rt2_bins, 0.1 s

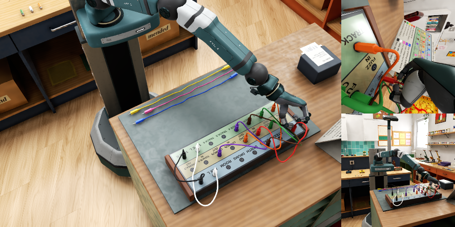R 766 445 100, 73 -15 -67, 20 98 0, 8, tips 18 31 107, 18 63 108, 6 43 77. Base. Camera 1245 -135 1147, -56 16 -81, 38 92 -7

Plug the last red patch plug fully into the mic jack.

0 128 128 128 128 128 128 234 128 128 128 128 128 128 128 128 127 128 128 128
